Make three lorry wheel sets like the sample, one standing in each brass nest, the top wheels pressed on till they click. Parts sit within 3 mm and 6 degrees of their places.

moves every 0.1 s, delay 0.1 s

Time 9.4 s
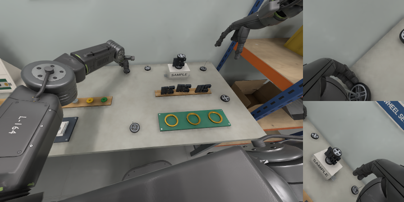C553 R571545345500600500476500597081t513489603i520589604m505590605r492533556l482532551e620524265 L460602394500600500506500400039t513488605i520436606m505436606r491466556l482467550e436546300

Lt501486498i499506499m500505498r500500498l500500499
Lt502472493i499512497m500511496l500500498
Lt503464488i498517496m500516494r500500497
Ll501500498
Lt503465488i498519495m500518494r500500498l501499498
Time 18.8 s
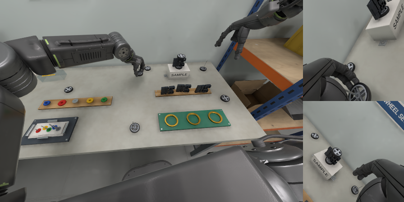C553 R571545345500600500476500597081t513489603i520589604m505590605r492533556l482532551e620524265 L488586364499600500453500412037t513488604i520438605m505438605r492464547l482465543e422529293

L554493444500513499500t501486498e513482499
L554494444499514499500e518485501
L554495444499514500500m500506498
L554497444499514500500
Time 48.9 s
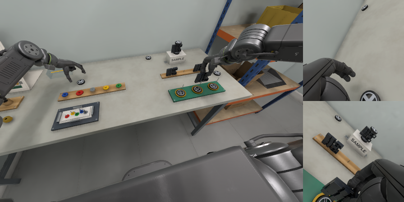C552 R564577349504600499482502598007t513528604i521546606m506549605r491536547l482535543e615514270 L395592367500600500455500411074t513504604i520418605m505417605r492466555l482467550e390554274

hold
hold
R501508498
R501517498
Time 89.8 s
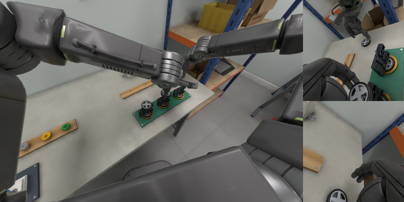C553 R544592377500600500477500597074t513496605i520582605m505582605r492534555l482533550e595517302 L516581325500600500488500401037t512487605i521437606m505437606r492464547l482465543e441513291

L499501499e499505503
L499502499e498509505
L499504499e497513506
L499505499e497513506
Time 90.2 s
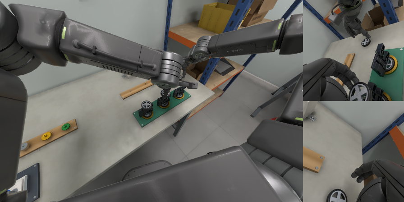C553 R544593377500600500477500597074t513496605i520582605m505582605r492534555l482533550e595517302 L516581326500600500488500401037t512487605i521437606m505437606r492464547l482465543e440515292

L499505499e498512505
R499499498 L499505499
hold
hold
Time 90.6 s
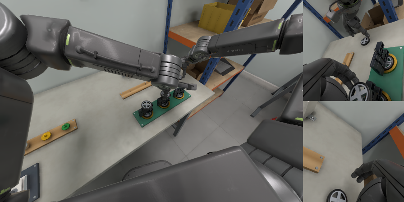C553 R544592377500600500477500597074t513496605i520582605m505582605r492534555l482533550e595517302 L516583326500600500488500401037t512487605i521437606m505437606r492464547l482465543e440518293

R499499499 L500500499
hold
hold
L499500499500499500500t501493499i499504499m500503499
L499499499t501500500i500501500m500501500
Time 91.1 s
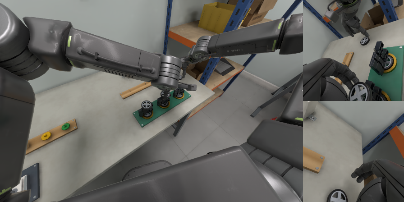C553 R544592377500600500477500597074t513496605i520582605m505582605r492534555l482533550e595517302 L516583326500600500488500401037t512487605i520437605m505437606r492464547l482465543e440518293

L499499499500498500500t500501500i500499500m500499500
L500498499t500501500i500498500m500498500e500505503
L500493499500500500500t500501500i500497500m500497500e499501501
L500488499500501500500t500502500i500497500m500497500e499494497
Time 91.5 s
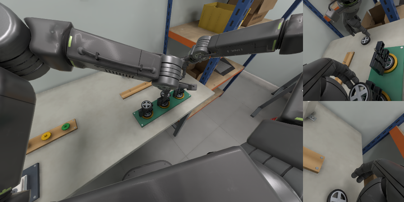C553 R544593377500600500477500597074t513496605i520582605m505582605r492534555l482533550e595517302 L516583326500600500490500401042t512490605i521435606m505435606r492464547l482465543e440519293

L500485503500502500500t500507500i500492500m500491500r500501503l500501503e501487494
L501485509i500492500e503489495
L502489516t500503500r500502506l501501505e503501501
L503494520i499498500e502514507
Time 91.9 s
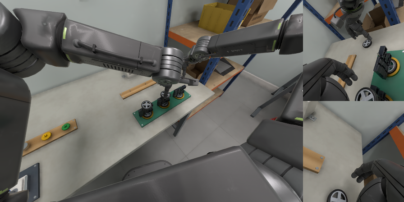C552 R544593377500600500477500597074t513496605i520582605m505582605r492534555l482533550e595517302 L516579328500600500488500401056t512495605i521427606m505427606r492465550l482466546e440516292

L503500519r500500503l500500502e502520509
L502505514r500500502l500500501e501520509
L501508507l500500501e501516507
L500510503r500500502e501513505
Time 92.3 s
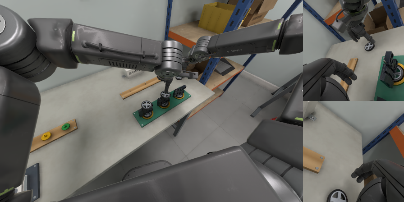C553 R544593377500600500477500597074t513496605i520582605m505582605r492534555l482533550e595517302 L517580333500600499488499401056t512495605i520426606m505426606r492466554l482466549e441521294

L499510500e501513505
L499510499r500500501e499514505
L499510499l500501501e499515505
L499511499e499516505
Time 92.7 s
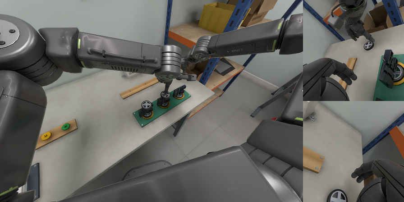C552 R544592377500600501477500597074t513496605i520582605m505582605r492534555l482533550e595517302 L517582334500600499488499401057t512496605i520426606m505426606r492466555l482467549e440525296

L499513499e500515505
L499515499
L499517499
L499518498
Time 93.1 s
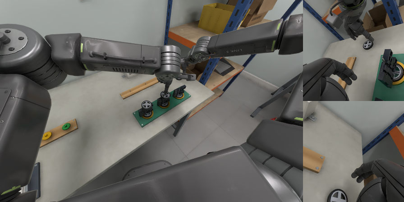C552 R544593377500600501477500597074t513496605i520582605m505582605r492534555l482533550e595518303 L518583335500600498488498401057t512496604i520426606m505426606r492466555l482467550e440528297

Lt502498501
L498516499
L498509499
R500500500 L500500500500500500500t503498501
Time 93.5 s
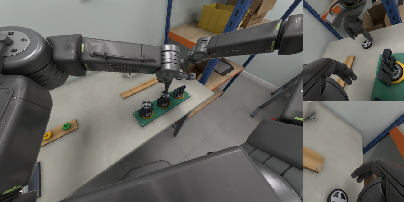C552 R544593377500600501477500597074t513496605i520582605m505582605r492534555l482533550e595518303 L518583335500600496488496401057t512496604i520426606m505426606r492466555l482467550e440528298

L500500500t502497501
Lt502497501
hold
hold
